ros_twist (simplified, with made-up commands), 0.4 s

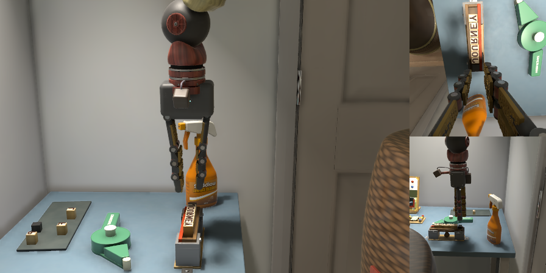R 427 -277 112, -1 -3 -100, 97 -22 0, 23. Base. Camera 542 492 381, -18 -95 -24, -98 19 -1

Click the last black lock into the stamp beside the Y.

twist: {linear: {x: 0.145, y: -0.030, z: -0.006}, angular: {x: 0.02, y: -0.01, z: 0.04}}
gripper: {position: 0.030}
cmd_vel: {linear: {x: 0.000, y: 0.000}, angular: {z: 0.000}}
